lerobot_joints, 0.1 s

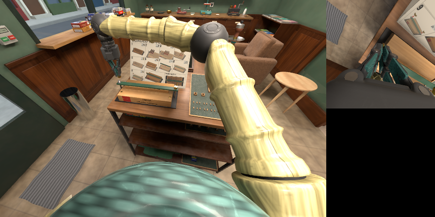R joints 111 -11 83 65 113 90 -121, 701 368 145, -1 -1 -100, 26 -96 1, 4. Torso joints 505. Camera 128 12 492, 66 9 -74, 13 -99 0
{"j1.pos": 110.9, "j2.pos": -11.2, "j3.pos": 83.1, "j4.pos": 64.6, "j5.pos": 113.4, "j6.pos": 89.8, "j7.pos": -120.8, "grip.pos": 4, "t1.pos": 505.4}

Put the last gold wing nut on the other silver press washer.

{"j1.pos": 110.6, "j2.pos": -12.4, "j3.pos": 83.2, "j4.pos": 63.2, "j5.pos": 112.9, "j6.pos": 89.6, "j7.pos": -122.7, "grip.pos": 0, "t1.pos": 505.5}
